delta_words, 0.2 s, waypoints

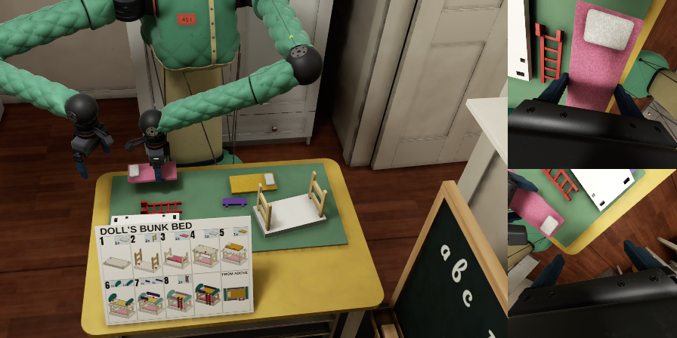R -445 1128 1126, 0 100 0, -36 0 -93, 110. L -278 1262 1229, -1 100 -1, -17 1 99, 83. Base. Camera 1360, 3 71 70, 100 -4 0

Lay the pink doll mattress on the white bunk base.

R right 0 L right 57 up 25 near 14 tipaway 1 ccw 1 close 11 B500500500
